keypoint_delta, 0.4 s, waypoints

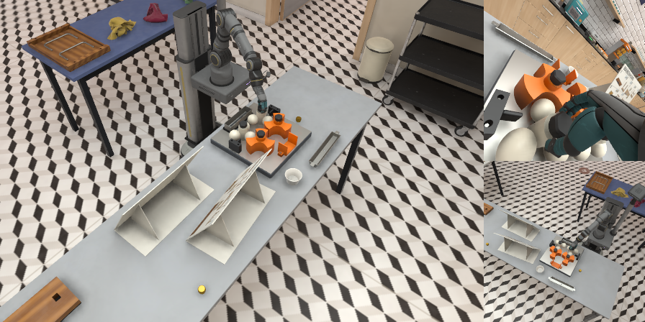R 106 1200 1416, -2 100 1, 30 1 -95, 44, tips 13 11 105, 20 68 106, 5 68 105. Base. Camera 1334, 0 75 66, 100 -1 0

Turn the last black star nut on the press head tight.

R499498498461500473542500526t500499500i500500500m500500500 B500501500
